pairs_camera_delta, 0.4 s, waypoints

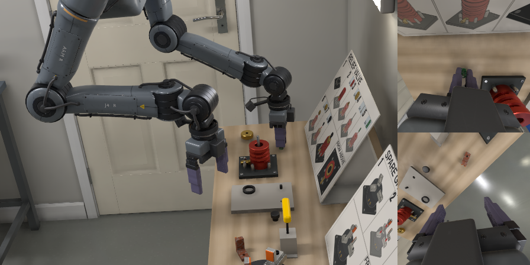R 27 111 1554, 11 86 49, -62 45 -65, 94. L 256 28 1967, 11 87 49, -26 50 -83, 13. Base. Camera 1043, -11 -86 -49

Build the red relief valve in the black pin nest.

R: position x=+0 y=+0 z=+0 | L: position x=-72 y=-54 z=-131 grip=-5 | base forward=+0 left=+0 turn_left=+0.0
